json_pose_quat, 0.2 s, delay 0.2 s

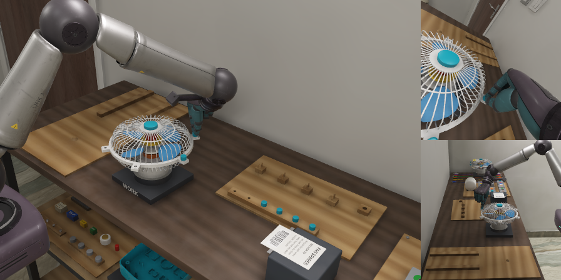R 592 -106 149, 9 12 -99, 54 83 15, 0, tips 14 40 124, 17 51 125, 7 44 69, -10 41 61, -21 41 55. Base. Camera -213 -782 751, 68 52 -52, 63 -78 3
{"arm": {"position": [0.592, -0.106, 0.149], "rotation": [0.028, 0.285, 0.955, 0.072], "gripper": 0.000, "thumb": [0.014, 0.040, 0.124], "index": [0.017, 0.051, 0.125], "middle": [0.007, 0.044, 0.069], "ring": [-0.010, 0.041, 0.061], "little": [-0.021, 0.041, 0.055]}, "base": [0.000, 0.000, 0.000]}

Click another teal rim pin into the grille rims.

{"arm": {"position": [0.591, -0.105, 0.143], "rotation": [0.020, 0.286, 0.956, 0.068], "gripper": 0.001, "thumb": [0.015, 0.046, 0.122], "index": [0.018, 0.045, 0.123]}}
